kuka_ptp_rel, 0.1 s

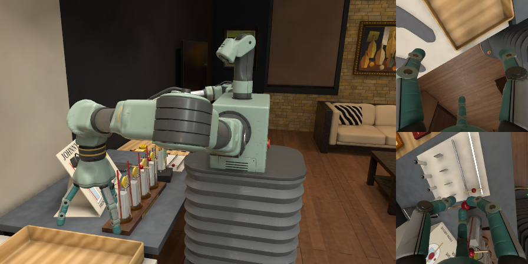R joints 112 80 -117 102 -130 93 43, 443 -545 187, 18 -19 -96, -65 71 -26, 23, tips 0 -22 147, 16 10 149, -15 10 149. L joints 1 109 0 124 -102 96 -87, 320 438 272, 0 0 -100, 0 -100 0, 142, tips 0 82 147, 71 -41 147, -71 -41 147. Torso joints 441. Base. Camera -65 1047 670, 21 -94 -26, -97 -22 1

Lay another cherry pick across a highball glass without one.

R: PTP_REL {A1 2.42, A2 -1.24, A3 0.35, A4 1.22, A5 -0.05, A6 3.56, A7 0.07}
R: GRIP(7.6)
